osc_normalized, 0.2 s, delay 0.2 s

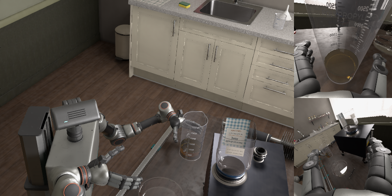R 289 -306 550, 88 44 -15, 41 -89 -21, 126, tips 0 -75 145, 23 74 147, 0 74 147, -23 74 147. L 617 351 115, 55 -82 -16, -83 -55 0, 126, tips 0 89 137, 23 -85 140, 0 -85 140, -23 -85 140. Base. Camera 305 -1199 1487, 3 81 -59, 100 -1 5

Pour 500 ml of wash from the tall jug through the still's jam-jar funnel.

[0.000, 0.000, 0.000, 0.000, 0.000, 0.000, -1.00, 0.000, 0.000, 0.000, 0.000, 0.000, 0.000, 0.000, 0.000, 0.000, 0.000, 0.000, 0.000, 0.029, -0.048, -0.006, 0.000, 0.000, 0.000, -1.00, 0.000, 0.002, 0.008, 0.000, 0.004, 0.005, 0.000, 0.004, 0.005, 0.000, 0.004, 0.005, 0.000, 0.000, 0.000]
